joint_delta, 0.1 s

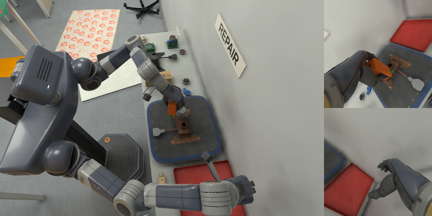R joints 26 102 -32 31 52 -92 -14, 683 -324 375, 0 0 -100, 98 21 0, 88, tips 15 -4 124, 21 99 126, 4 99 125, -12 99 122, -28 99 105. L joints 30 102 -66 95 77 -87 47, 510 51 297, 0 -1 -100, -95 32 -1, 36, tips 14 -24 123, 22 -74 126, 4 -76 125, -12 -67 122, -27 -88 110. Torso joints 502. Base. Camera 460 -374 1039, 0 49 -87, 100 -3 -2

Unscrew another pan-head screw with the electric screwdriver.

R501499500503500499501499t500500500m500500500r500500500l500500500 L412508473466467499550485t505463485i498525493m500515496r500500500l500499500
